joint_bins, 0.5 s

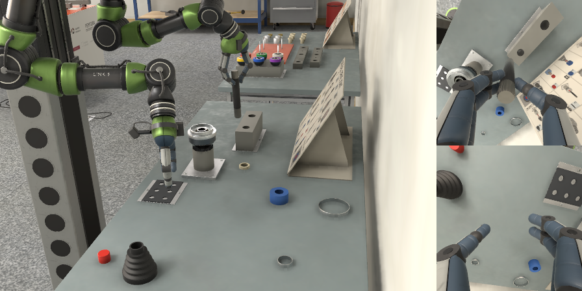R joints -9 -30 117 -40 -87 -89, 275 -261 156, 0 0 -100, -17 99 0, 61, tips 0 -39 146, 12 38 146, -12 39 146. L joints -11 -15 124 -24 -75 -144, 416 201 256, 0 0 -100, 90 44 1, 13, tips 0 15 144, 12 -15 146, -12 -16 146. Torso joints 837. Base. Camera 523 -1303 706, -11 91 -41, 99 9 -5

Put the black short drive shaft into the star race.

128 128 128 128 128 128 124 128 128 128 128 128 128 128 128 128 42 124 148 91 74 188 1 128 128 128 128 128 128 128 128 128 128 128 128 128
